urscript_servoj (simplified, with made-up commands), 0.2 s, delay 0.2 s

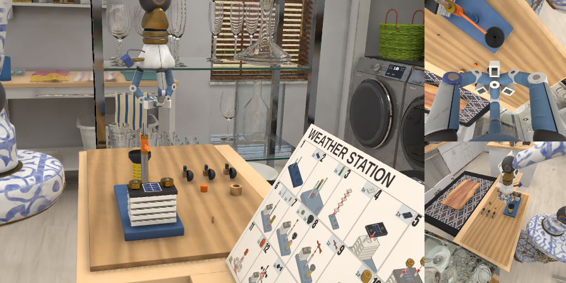R joints 35 10 39 107 -8 65 -91, 453 -7 1109, 1 -1 -100, -12 99 -1, 11, tips 0 -14 132, 11 7 131, -12 6 132. Torso joints 579. Base. Camera 281 -1132 1336, 26 93 -27, 96 -26 3
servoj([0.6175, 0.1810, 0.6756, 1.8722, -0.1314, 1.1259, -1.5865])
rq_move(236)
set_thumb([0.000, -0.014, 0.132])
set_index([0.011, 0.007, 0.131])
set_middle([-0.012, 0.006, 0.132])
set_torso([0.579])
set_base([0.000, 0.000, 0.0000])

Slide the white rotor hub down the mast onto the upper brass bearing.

servoj([0.8110, 0.0692, 0.5430, 1.8965, -0.0461, 1.1871, -1.8288])
rq_move(255)
set_thumb([0.000, -0.010, 0.130])
set_index([0.006, 0.003, 0.127])
set_middle([-0.005, 0.002, 0.128])
set_base([0.000, 0.000, 0.0003])
